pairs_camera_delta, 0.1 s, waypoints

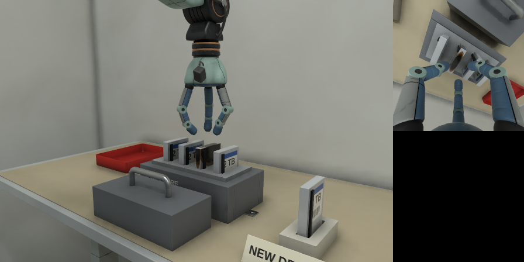R 21 -8 716, 1 98 18, -77 -11 62, 41, tips 0 -28 147, 25 14 147, -25 14 147. Camera 290, 0 -98 -18

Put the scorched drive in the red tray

position x=-2 y=+37 z=+6 rotation rx=+0.1 ry=+0.2 rz=+0.3 grip=-1 thumb thumb_x=+0 thumb_y=+0 thumb_z=+0 index index_x=+0 index_y=+0 index_z=+0 middle middle_x=+0 middle_y=+0 middle_z=+0
